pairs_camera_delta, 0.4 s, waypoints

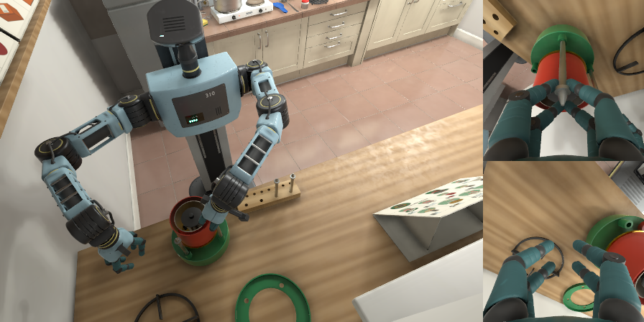R -327 282 742, 10 62 77, 53 -69 49, 26, tips 18 -21 131, 19 21 131, -19 21 131, -19 -21 131. L -101 175 775, -34 48 81, -31 76 -57, 7, tips 19 10 131, 19 -13 131, -19 -4 131, -19 7 131. Base. Camera 1650, -9 -62 -78

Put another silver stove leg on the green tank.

R: position x=+0 y=+0 z=+0 rotation rx=+0.0 ry=-0.2 rz=+0.0 grip=+1 thumb thumb_x=+0 thumb_y=-1 thumb_z=+0 index index_x=+0 index_y=+1 index_z=+0 middle middle_x=+0 middle_y=+0 middle_z=+0 ring ring_x=+0 ring_y=+0 ring_z=+0 | L: position x=+3 y=+15 z=+18 grip=-7 thumb thumb_x=+0 thumb_y=-8 thumb_z=-3 index index_x=+0 index_y=+12 index_z=-5 middle middle_x=+0 middle_y=+10 middle_z=-5 ring ring_x=+0 ring_y=-11 ring_z=-5 | base forward=+0 left=+0 turn_left=+0.0
